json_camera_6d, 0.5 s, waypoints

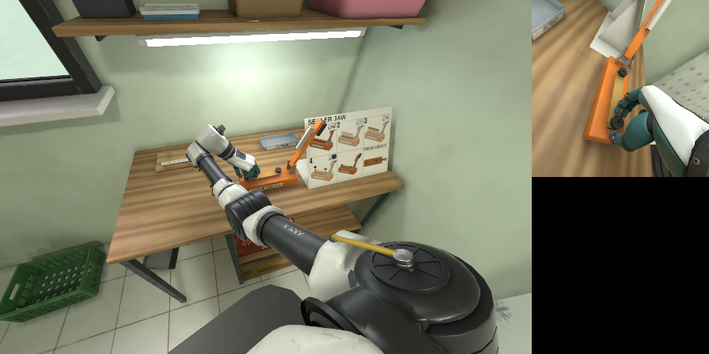R -80 -8 778, -2 68 73, 100 -2 5, 33, tips 15 23 124, 24 70 126, 6 71 125, -10 40 66, -21 39 59. Base. Head -34 45. Camera 1449, 2 -68 -73
{"arm": {"position": [-0.080, -0.008, 0.778], "rotation": [-0.049, -0.730, 0.681, 0.999, -0.024, 0.046], "gripper": 0.033, "thumb": [0.015, 0.023, 0.124], "index": [0.024, 0.070, 0.126], "middle": [0.006, 0.071, 0.125], "ring": [-0.010, 0.040, 0.066], "little": [-0.021, 0.039, 0.059]}, "base": [0.000, 0.000, 0.000], "head": [-0.595, 0.787]}

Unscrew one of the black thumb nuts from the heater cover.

{"arm": {"position": [-0.080, -0.008, 0.777], "rotation": [-0.050, -0.726, 0.686, 0.999, -0.021, 0.050], "gripper": 0.022, "thumb": [0.015, 0.028, 0.124], "index": [0.024, 0.064, 0.126], "middle": [0.006, 0.066, 0.125], "ring": [-0.010, 0.040, 0.066], "little": [-0.021, 0.039, 0.059]}, "base": [0.000, 0.000, 0.000], "head": [-0.592, 0.788]}
